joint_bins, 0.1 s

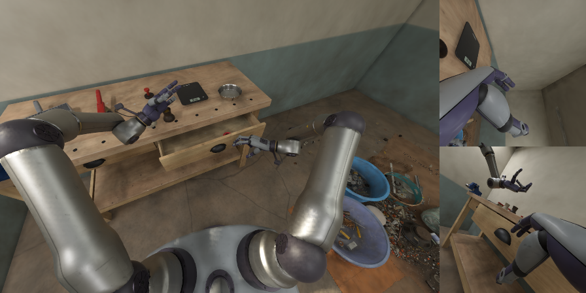R joints 30 51 94 72 66 -145, 492 -212 780, 24 62 -74, 42 63 66, 96, tips 16 -5 137, 28 108 138, 6 107 138, -11 30 87. L joints 9 42 89 106 73 -22, 596 82 1112, -5 -83 55, -95 21 24, 90, tips 16 2 137, 27 -104 138, 5 -105 138, -11 -31 88. Camera 43 -12 1436, 60 -10 -80, -17 -99 0

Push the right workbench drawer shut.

133 139 125 136 132 124 232 128 128 128 128 128 128 128 128 128 128 128 128 128 128 128 128 128 128 218 128 128 128 128 128 128 128 128 128 128 128 128
